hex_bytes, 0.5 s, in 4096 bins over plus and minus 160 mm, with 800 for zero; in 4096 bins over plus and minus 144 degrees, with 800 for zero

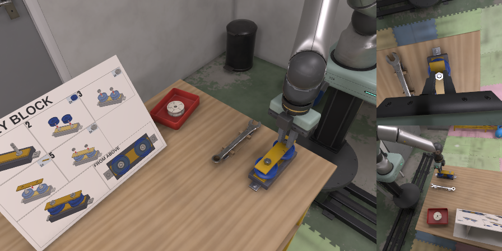R 224 585 490, 0 100 0, 65 0 -76, 16. Camera 662, -5 72 69, 100 6 0

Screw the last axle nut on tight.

800800800803800B7CE35
